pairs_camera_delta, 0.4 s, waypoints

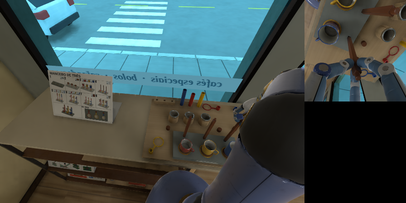R 393 87 568, 2 56 83, 12 -83 55, 9, tips 0 -12 146, 11 6 147, -12 6 146. Base. Camera 698, 0 -70 -72

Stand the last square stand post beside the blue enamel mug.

position x=-2 y=+1 z=+2 grip=-9 thumb thumb_x=+0 thumb_y=+3 thumb_z=-2 index index_x=-13 index_y=-5 index_z=-6 middle middle_x=+11 middle_y=-3 middle_z=-5 | base forward=+0 left=+0 turn_left=+0.0
